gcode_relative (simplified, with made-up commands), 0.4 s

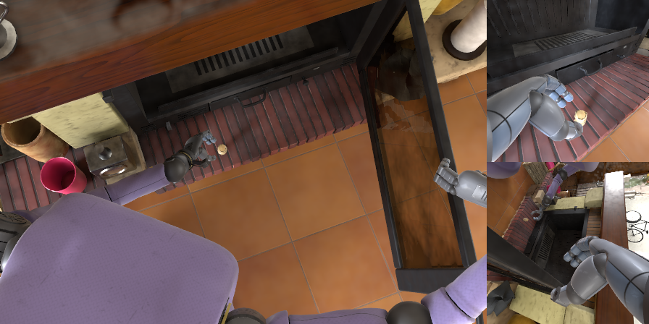R 645 -555 650, 69 10 -71, -13 99 1, 54, tips 17 5 105, 26 75 106, 7 75 106. L 623 19 107, 20 -52 -83, -87 -48 9, 41, tips 17 -12 105, 26 -69 107, 7 -69 107. Camera 299 -204 1615, 21 7 -98, 36 -93 1

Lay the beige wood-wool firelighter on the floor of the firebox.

T1 G91 G1 X-0.3 Y-0.5 Z-1.3
T2 G91 G1 X1.0 Y-0.3 Z-18.8 A-0.2 B-0.6 C0.0 S41.0
